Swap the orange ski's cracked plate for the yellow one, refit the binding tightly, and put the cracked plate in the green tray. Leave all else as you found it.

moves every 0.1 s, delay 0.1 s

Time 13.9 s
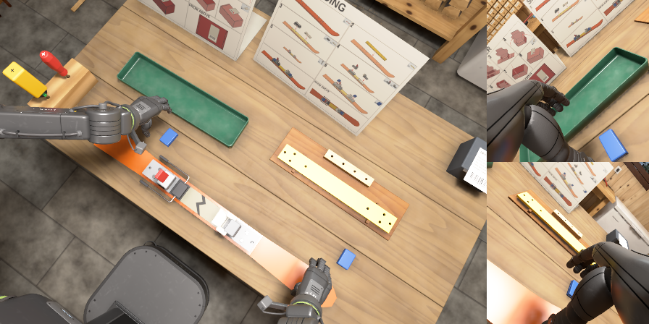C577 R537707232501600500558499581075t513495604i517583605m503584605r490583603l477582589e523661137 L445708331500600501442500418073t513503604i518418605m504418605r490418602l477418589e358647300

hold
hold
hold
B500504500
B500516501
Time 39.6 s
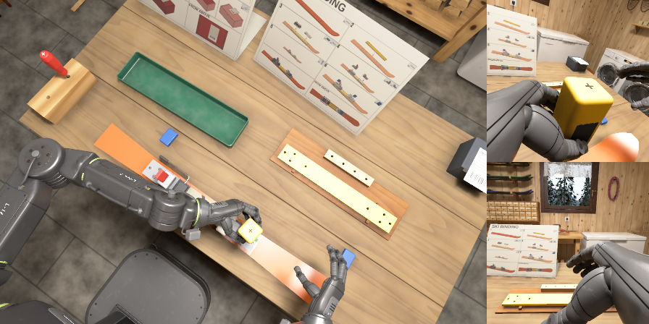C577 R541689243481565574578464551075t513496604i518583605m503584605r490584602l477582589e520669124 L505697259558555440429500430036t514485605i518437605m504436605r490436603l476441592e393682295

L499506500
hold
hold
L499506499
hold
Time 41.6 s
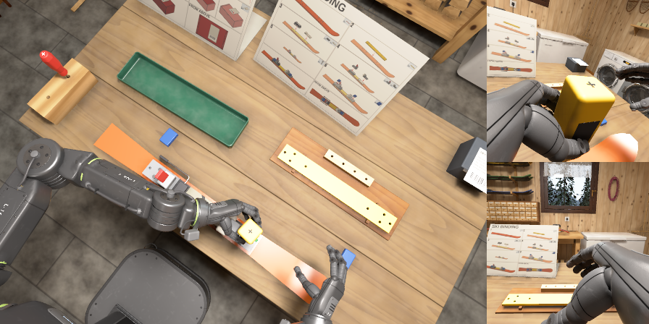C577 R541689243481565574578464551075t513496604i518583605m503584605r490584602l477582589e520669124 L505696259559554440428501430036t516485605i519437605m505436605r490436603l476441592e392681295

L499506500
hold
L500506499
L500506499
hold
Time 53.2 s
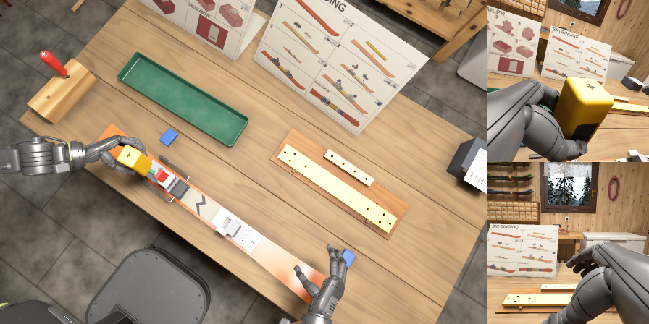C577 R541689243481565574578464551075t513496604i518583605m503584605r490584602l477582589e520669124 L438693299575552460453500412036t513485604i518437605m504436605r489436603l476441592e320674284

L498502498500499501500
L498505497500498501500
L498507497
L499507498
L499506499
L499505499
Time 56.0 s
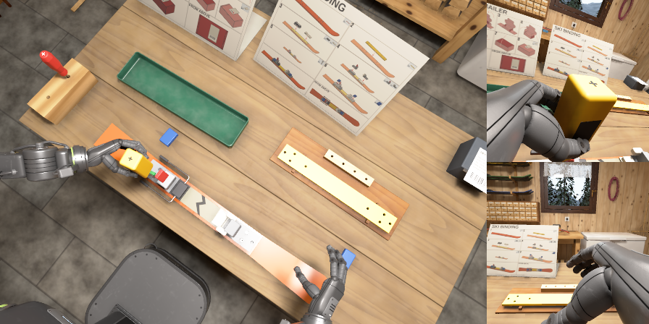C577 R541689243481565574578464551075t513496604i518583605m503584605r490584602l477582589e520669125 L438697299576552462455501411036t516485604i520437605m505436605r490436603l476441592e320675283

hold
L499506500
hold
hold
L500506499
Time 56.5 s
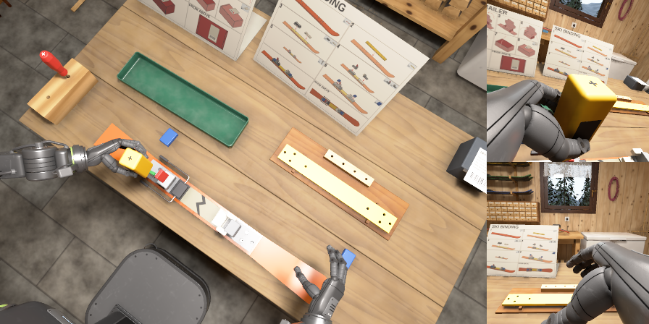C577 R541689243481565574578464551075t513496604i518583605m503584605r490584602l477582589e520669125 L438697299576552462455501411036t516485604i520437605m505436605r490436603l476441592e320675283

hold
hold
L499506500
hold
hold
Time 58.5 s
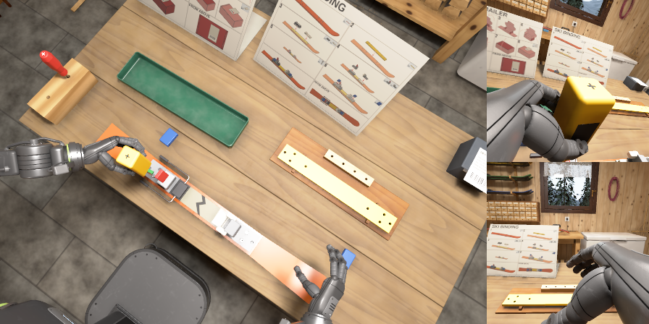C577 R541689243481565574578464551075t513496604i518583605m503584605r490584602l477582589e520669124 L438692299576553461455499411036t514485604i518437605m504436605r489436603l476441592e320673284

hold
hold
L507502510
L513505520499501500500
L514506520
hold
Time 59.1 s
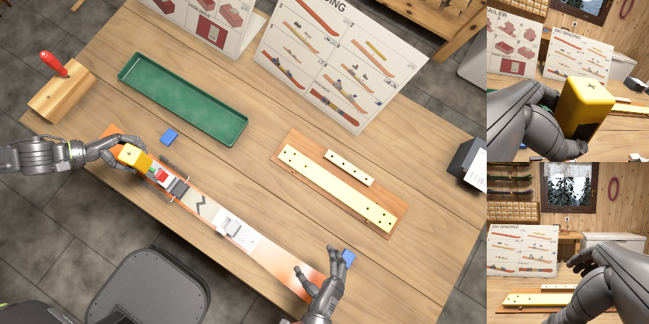C577 R541689243481565574578464551075t513496604i518583605m503584605r490584602l477582589e520669124 L441692302575552460454498411036t514485604i518437605m504436605r489436603l476441592e323674286

L502500504
hold
hold
hold
L499502499
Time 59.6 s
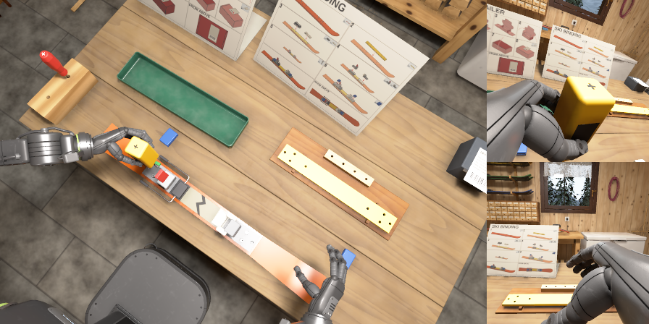C577 R541689243481565574578464551075t513496604i518583605m503584605r490584602l477582589e520668124 L442693305575552460454498411036t514485604i518437605m504436605r489436603l476441592e324674287

L498506498
L498507497501500500500
L498507498
L498506499
L499505499
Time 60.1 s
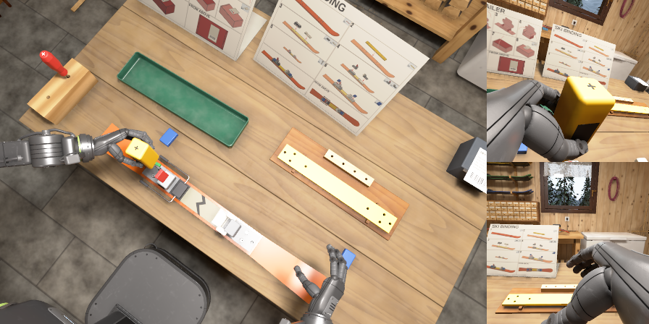C577 R541689243481565574578464551075t513496604i518583605m503584605r490584602l477582589e520668124 L442695304575553460454499411036t514485604i518437605m504436605r489436603l476441592e324675286

L499504499
L499504499
hold
hold
hold
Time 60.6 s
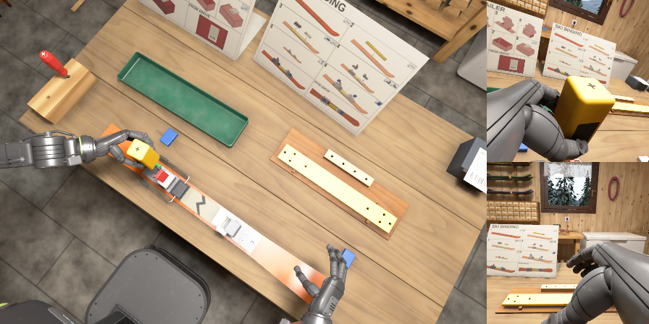C577 R541689243481565574578464551075t513496604i518583605m503584605r490584602l477582589e520668124 L442697304575552460454499411036t514485604i518437605m504436605r489436603l476441592e324675286

hold
L499503499
L499505499
L499506499
hold
L500506500
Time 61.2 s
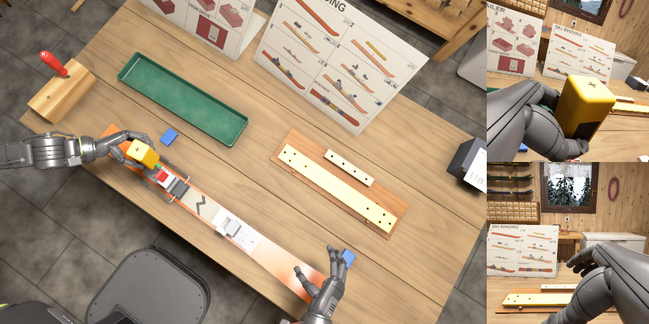C577 R541689243481565574578464551075t513496604i518583605m503584605r490584602l477582589e520669124 L441698304576552461454500411036t515485604i519437605m504436605r489436603l476441592e324676286

L500506500
hold
hold
hold
hold
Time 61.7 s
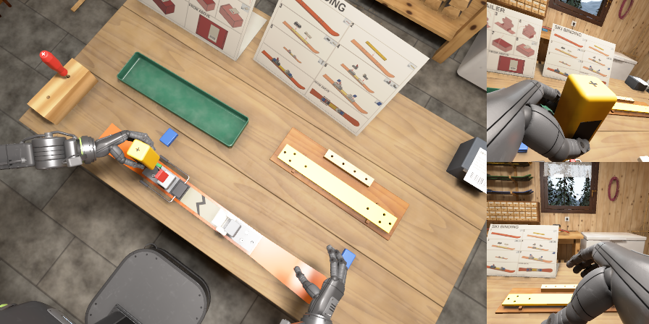C577 R541689243481565574578464551075t513496604i518583605m503584605r490584602l477582589e520669125 L442698304576552461454500411036t516485604i519437605m505436605r490436603l476441592e324676286

hold
hold
hold
hold
L499506500
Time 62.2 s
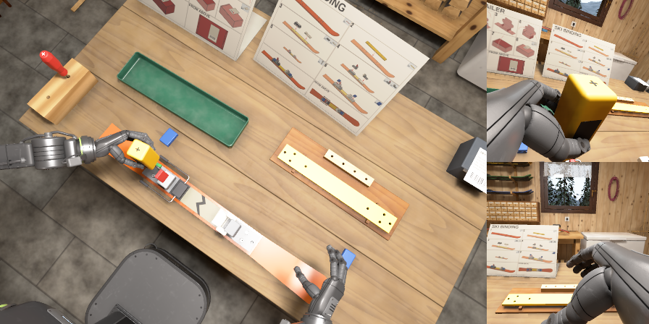C577 R541689243481565574578464551075t513496604i518583605m503584605r490584602l477582589e520669125 L442697304576552461454500411036t517485604i519437605m505436605r490436603l476441592e324676286

L499506500
L499506500
L499506499
L499506499
hold
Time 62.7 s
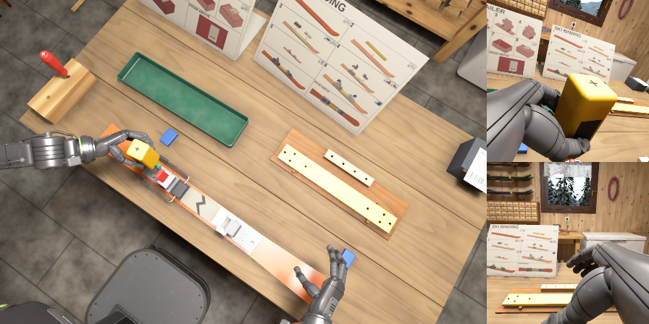C577 R541689243481565574578464551075t513496604i518583605m503584605r490584602l477582589e520669125 L442697304576552461454501411036t517485604i519437605m505436605r490436603l476441592e324676286

L500506500
L500506500
hold
L499506500
hold
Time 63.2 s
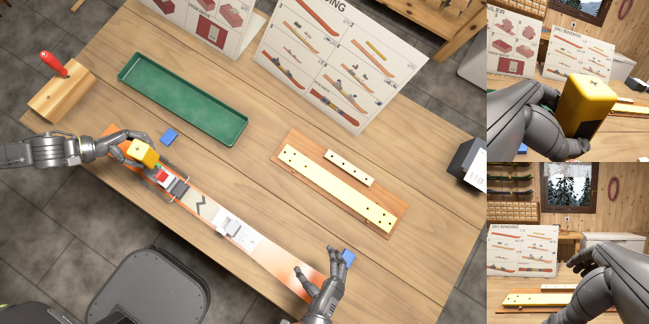C577 R541689243481565574578464551075t513496604i518583605m503584605r490584602l477582589e520669125 L442696304576552461454500411036t517485604i519437605m505436605r490436603l476441592e324676286

hold
L499506499
hold
hold
hold
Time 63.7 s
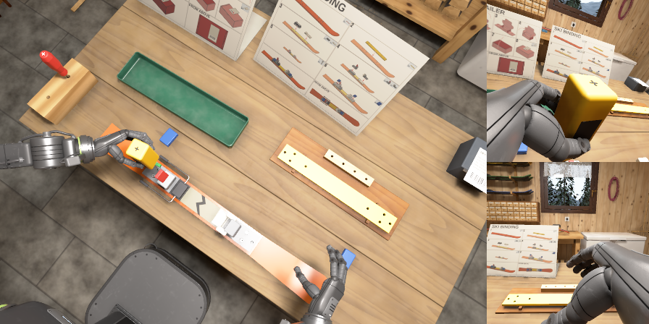C577 R541689243481565574578464551075t513496604i518583605m503584605r490584602l477582589e520669125 L442696304576552461454500411036t517485604i519437605m505436605r490436603l476441592e324675286

L499506500
L499505500
L500501500
L500497499
L500493499
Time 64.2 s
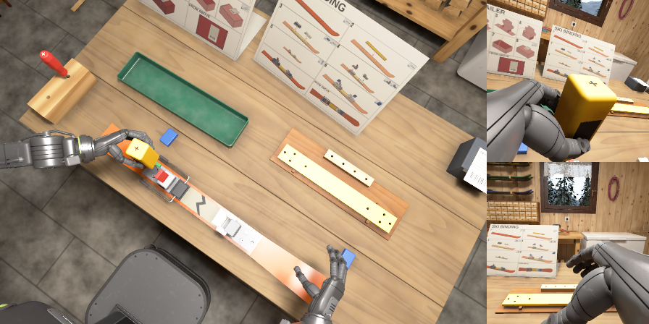C577 R541689243481565574578464551075t513496604i518583605m503584605r490584602l477582589e520669125 L442696304576552461454500411036t516485604i519437605m504436605r490436603l476441592e324675286

L499489499
L499487499
L498486498
L499490498
hold
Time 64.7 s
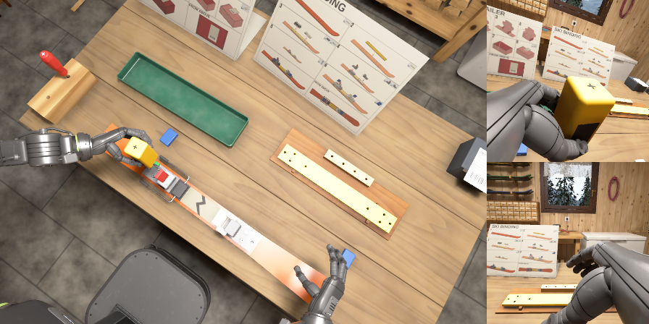C577 R541689243481565574578464551075t513496604i518583605m503584605r490584602l477582589e520668124 L442692304575553460454499411036t514485604i518437605m504436605r489436603l476441592e324674287

hold
hold
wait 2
R490505503496499498500t500496500i500504500m500504500r500504500l499504498 L499481499
R481510507491498497500 L498465501501500501500
R474515511488497495500 L492465511507502507500
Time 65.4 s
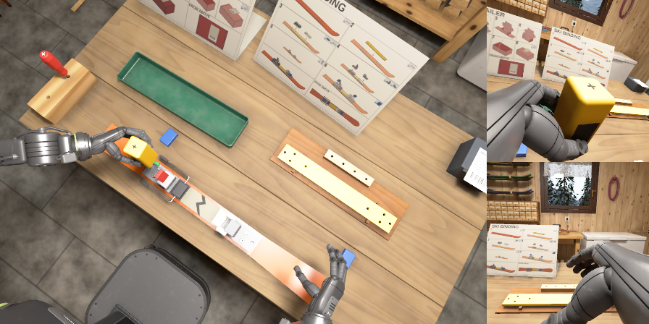C577 R540690244482566573578465552079t513494604i518586605m503586605r489586602l477584588e521669125 L442689304575553460454499411036t514485604i518437605m504436605r489436603l476441592e324673287

R471516512487496495500 L485480521513505515500
R471517512487496495500 L479501530519508521500
R470516512487496495500 L476516535522509525500
R470517512487497495500 L475526537524510527500e506496505
R470517512487497495500 L474529538524510528500e508495506
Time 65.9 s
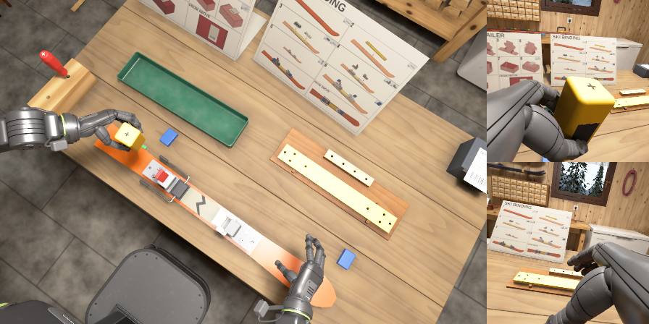C577 R529697248483579559573470561080t513492604i518587605m503587605r489588602l476585587e524675134 L435686315557576469447506416036t514485604i518437605m504436605r489436603l476441592e326670288

R470517512487497495500 L474531538525510528500
R470516512487496495500 L474531538525510528500
R471516512487496495500 L475532538525510528500
R471517512487496495500 L475532538525509528500
R471517512487497495500e505511539 L475533537525509528500
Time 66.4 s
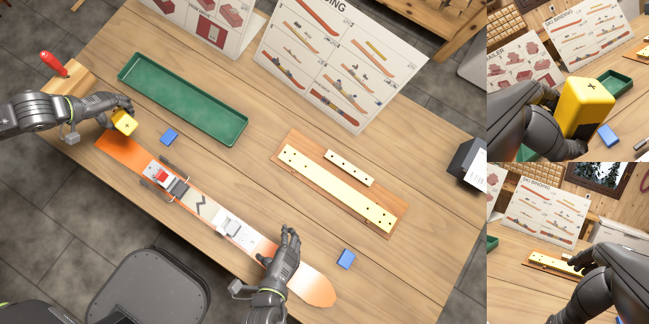C577 R517704253487590542568477570080t513492604i518587605m503587605r490588602l476585587e528681147 L424700331521598494432510427036t514485604i518437605m504436605r489436603l476441592e329670290

R470517512487497495500 L475534536525509528500
R470517512487497495500 L475534536526510528500
R470517512487496495500e500506544 L475535536525510527500
R471517512487496494500e500499544 L477538533523509525500
R471517512487496494500e499493545 L481542528520508522500
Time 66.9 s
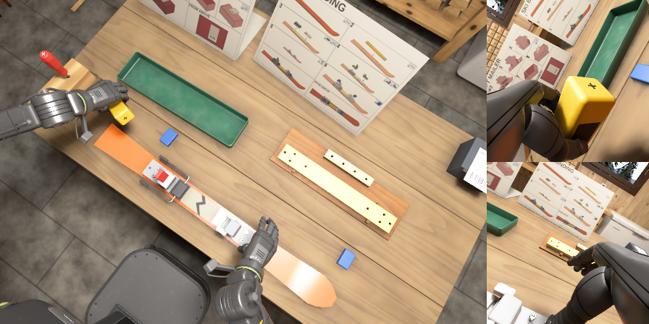C577 R506712258491597524564486576080t513492604i518587605m503587605r490588602l476585587e529684164 L413714348485595528420505440036t514485604i518437605m504436605r489436603l476441592e332673292

R471517512487497495500e499484545 L487544518514505515500
R470517512487497495500e498474546 L492543509509503509500
R471517512487497495500e495465548 L497541503
R473516511488497495500e491464548 L499539499
R482511507491498496500e493473533 L500531498
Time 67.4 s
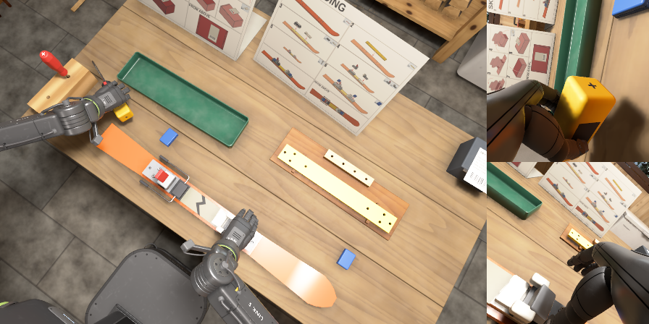C577 R494720263498600506559496580080t513492604i518587605m503587605r490588602l476585587e527674183 L408732355471585543416499445036t514485604i518437605m504436605r489436603l476441592e335678292

R490506503 L500521498
R497501500 L501513498
L501510497
L500507498
Ll501501500
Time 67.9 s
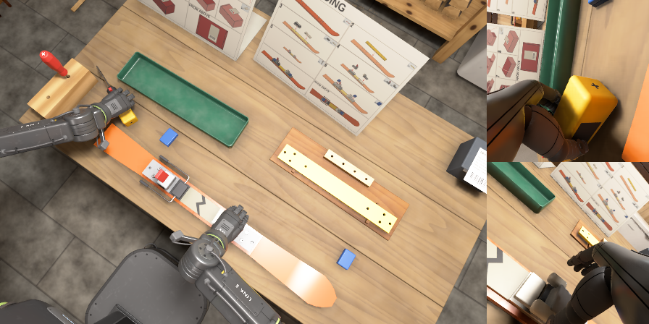C577 R491722265501600500558500581080t513492604i518587605m503587605r490588602l476585587e526670187 L408740355471585544416500445036t514485604i518437605m504436605r489436603l476441592e336680293

hold
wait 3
R501500499
R502500499
hold
hold
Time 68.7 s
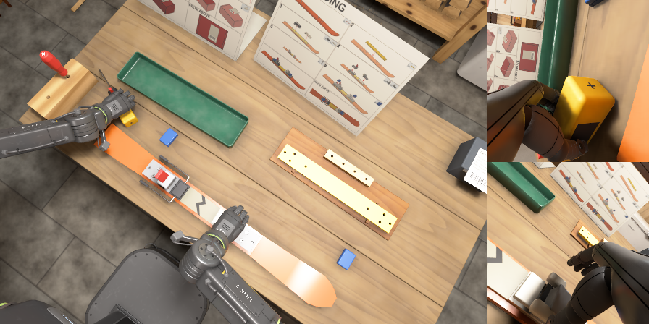C577 R491722265500600500558500581080t513492604i518587605m503587605r490588602l476585587e526671187 L408740355471585544416500445036t514485604i518437605m504436605r489436603l477441592e336681293

hold
Lt500476494i499514497m500507499r500504499
L500500499t500492499i500505500m500502500r500501500
L500498499t500501500i500499500m500499500r500499500l500499500
L499492499t500501500i500499500m500499500r500499500l500498500
L499472499t500501500i500498500m500498500r500498500l500497500
L500450499t500501500i500498500m500498500r500497500l500497500
L502433496499499499500t500506500i500495500m500495500r500494500l500493500
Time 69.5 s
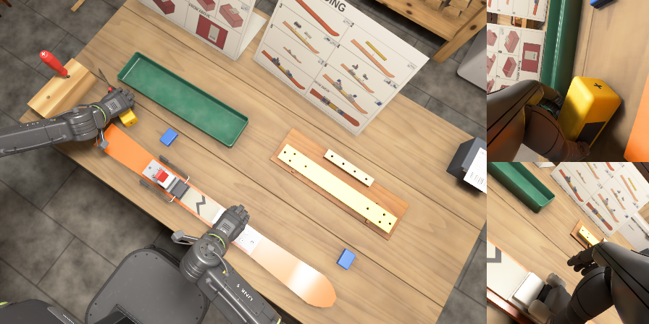C577 R491722265500600500558500581080t513492604i518587605m503587605r490588602l476585587e526671187 L408736355471585544416500445041t514488605i518434606m504434606r489434603l477439592e336680292

L506431490498499498500t499511500i500490500m500490500r501490499l501487500
L514444478496496496500t499512500i500488500m500488500r501489499l501485499
L523461466494494494500t499507500i499492500m500492500
L530479456491492492500r500497500l500495498e513494507
L533491451490492491500e517497508
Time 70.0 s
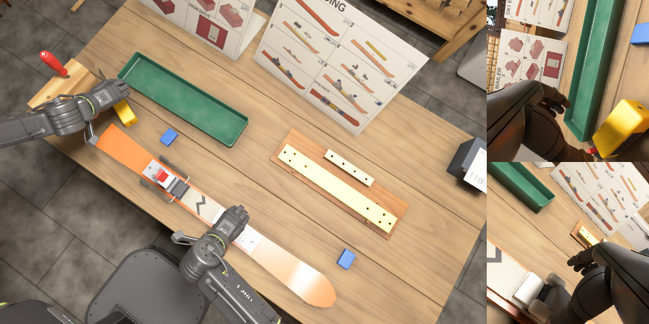C577 R491722265500600500558500581080t513492604i518587605m503587605r490588602l476585587e526671187 L414714346474589537420502441066t513500605i518422606m504422606r490421602l478423591e335673293

L534497450490491491500l499497499e517500508
L534499449490491491500e521501509
L534499449490491490500e523498509
L534500449490491490500e523492509
L534499450490492490500e526483510
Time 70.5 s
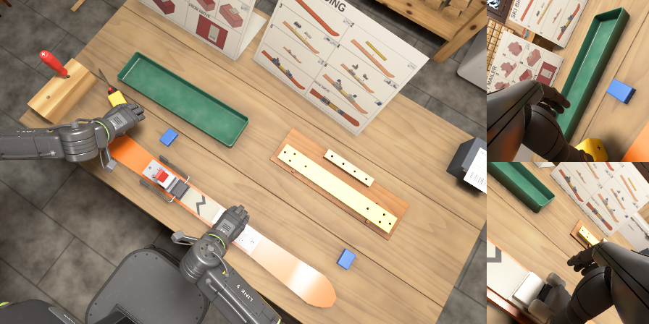C577 R491722265500600500558500581080t513492604i518587605m503587605r490588602l476585587e526671187 L428713326483596522428503431066t513500605i517422606m504421606r490422602l477421590e342672296

Re500502500 L534500450490491490500e529476509
L534500450490491491500e531473509
L534499450490491491500e535470507
Re500497500 L533500450490492491500e536469505
L531500452490492491500e538469502
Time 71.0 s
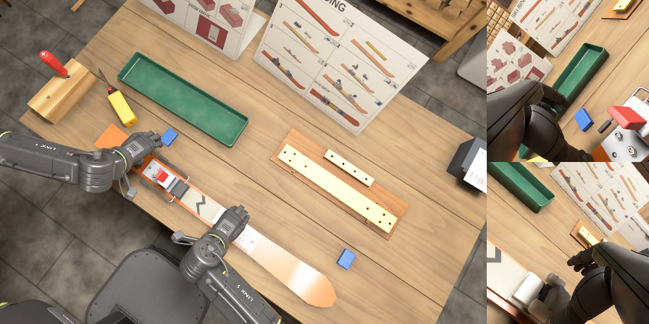C577 R491722265500600500558500581080t513492604i518587605m503587605r490588602l476585587e526671187 L441713307493599508436502423066t513500605i517422606m504421606r490422602l477420590e352664299

L522499465493494493500e526477501
Le515487500
R499499499
hold
hold
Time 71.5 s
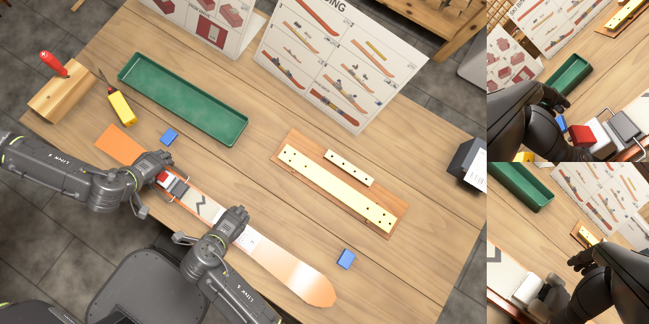C577 R491722265500600500558500581080t513492604i518587605m503587605r490588602l476585587e526670187 L448714296500600500442500419066t513500605i517422606m504421606r490422602l477420590e362655299

hold
R500506499t500504501i500496501m500495500r500495500l500498501e500498501 L500513499t500496500i500504500m500504500r500504500l500504501e504498500
R500512499t500512502m500498500e499495502 L500527498e508502501
R500517498t500504501i500499500r500497500e499492503 L499538498499500500500m500504500l500503501e509509502
R500517499500500501500t500504501i500502500m500499500e498491503 L499539498t500496500m500501499e508516503
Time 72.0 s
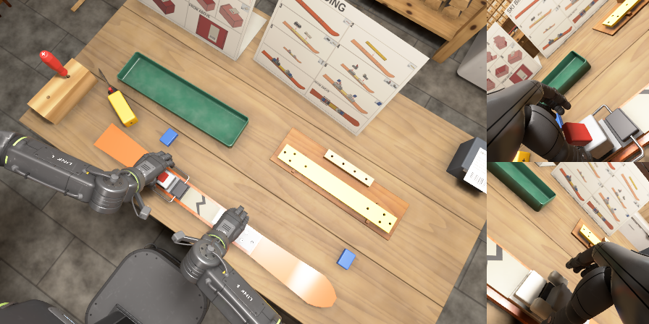C577 R491725265500600500558500581071t513499605i517581607m503585605r490583602l477582589e526669188 L448720296500600500441500419059t513497605i517425606m504425606r490425602l477424591e364656299

R500515498t500514501i500497501m500495500e499492504 L499531499t500485499i500507500m500504499e507515502
R500511499t500498499i500501499m500498500e499494503 L499520499t500498500i500501500m500501500
Rt500505500i500499500m500498500e498496504 L499510499t499503500
R500503499t500513500i500496501m500497500r500497500l500499501
Rt500494499i500502499m500501500r500499500l500501500 Lt500504500
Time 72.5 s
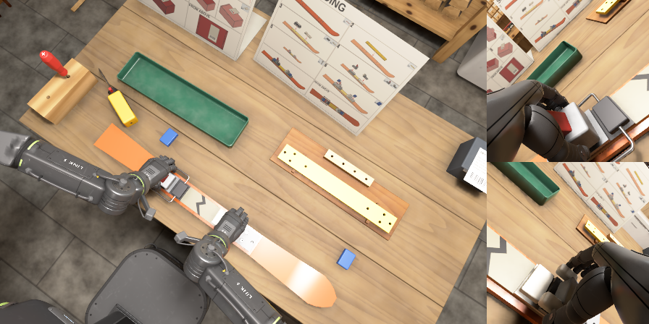C577 R491730264499600500558501581063t513505606i517580607m503581605r490583602l477582589e526667189 L448729296500600499441499419055t512494605i517427606m504427605r490425602l477424591e365660300

Ri500502499
Rt500488498i500505498r500501500
Rt500494499i500505498
Rt500504500i500507498m500494500r500493500l500495502 Lt500496500i500504500m500506500r500505500l500507500
Rt500512500m500489500r500487500l500490503 Lt500490500i500510500m500511500r500511500l500512500
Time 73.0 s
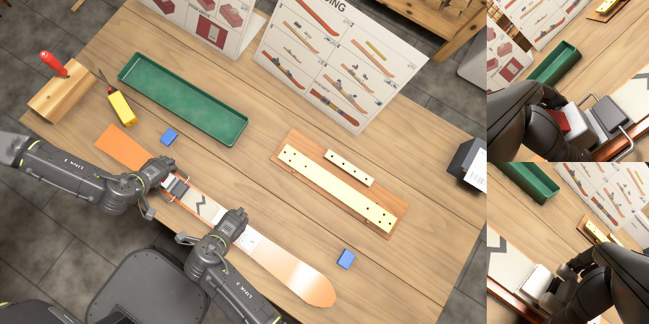C577 R491730264499600500558501581074t513495604i517582606m503583605r490582602l477582589e526667189 L448729296500600499441500419056t513495605i517427606m504427606r490426602l477425591e365660300

Rt500512500m500488500l500490502 Lt500489500i500511500m500512500r500512500l500512500
Rt500510500m500499500r500494500l500495500 Lt500490500i500510500m500505500r500507500l500505500
Rt500508500i500495501m500498499r500505500l499507498 Lt500501500i500501500m500501500r500506500l500504500
Rt501525498i500486503m500494499 Lt501485497i500508498m500505498
Rt502538492i500478502m501486498 Lt503469491i500516496m500510497
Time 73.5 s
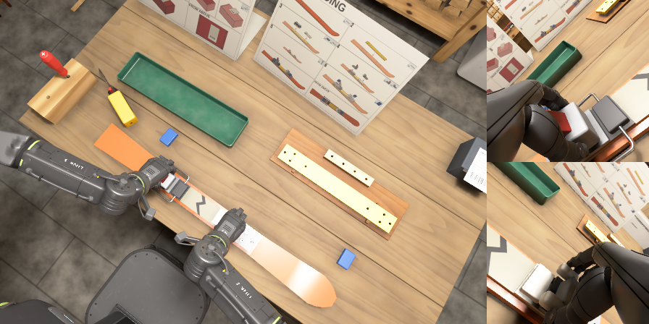C577 R491730264499600500558501581061t513506605i517582606m503577605r490573602l477573592e526667189 L448729296500600499441500419042t513489605i517435606m504435606r490439602l477438592e365660300

Rt502539491m501486498 Lt504458484i500523494m500513496
Rt503541489i499480500m501483498r500498500l500498501 L500499499t504460485i499523494m500513496
Ri499481500 Lt504459483i499526492m500516495r500503500l500503500
R499499499t503541488i499482500 L500498499t504461484i499525493
R499497499t503542488i500482500e499493502 L500496499t503464487i500524494m500515496
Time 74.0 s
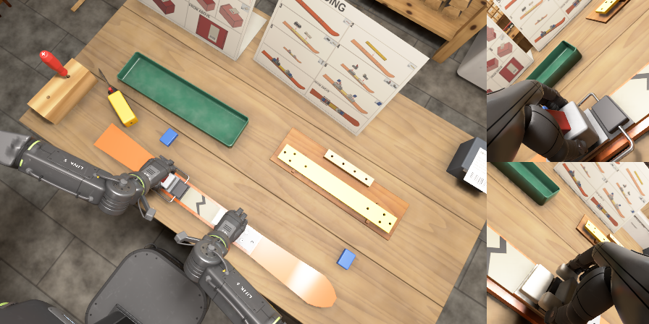C577 R491730264499600500558500581057t513507605i517578607m503575606r490574602l477575592e526666189 L448729296500600499441500419038t513485605i518435605m503435606r490443602l476441592e365660300

R499492499i500482500e498487503 L500491499t502467489i499521495m500514496
R499485499i500482500m500484497e498478502 L499484499t502471491i499519496m500513497
R500478499i499482500e497472501 L499478499t501475493i499517496m500511497
R500475499i499482500e497470499 L499475499t501478494i500516497
R499478499i499482500 L500478499t501479495i500515497
